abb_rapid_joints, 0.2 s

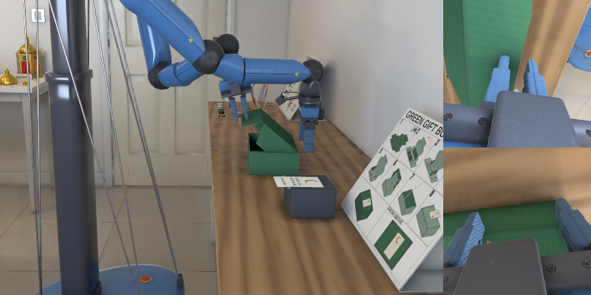R joints -15 40 49 4 -88 13, 637 -47 888, 0 7 -100, 4 -100 -7, 94. L joints -39 9 110 -9 -108 -53, 432 -25 959, 23 1 -97, -97 -4 -23, 22. Torso joints 745. Base. Camera 456 -1642 1304, -5 96 -27, 100 6 2
T_ROB_R: MoveAbsJ [-15.2,40.0,48.8,4.2,-87.9,12.6], vmax, fine, tool0;
T_ROB_R: g_MoveTo 94.0;
T_ROB_L: MoveAbsJ [-38.8,8.5,110.3,-9.0,-108.5,-52.8], vmax, fine, tool0;
T_ROB_L: g_MoveTo 21.6;
Set_torso [745.0];
Set_base [0.0,0.0,0.0];

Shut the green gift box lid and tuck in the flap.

T_ROB_R: MoveAbsJ [-14.3,38.7,48.2,6.7,-85.6,11.3], vmax, fine, tool0;
T_ROB_L: MoveAbsJ [-38.7,8.6,110.1,-8.9,-108.3,-52.8], vmax, fine, tool0;
T_ROB_L: g_MoveTo 21.8;
Set_base [-0.1,0.0,0.0];
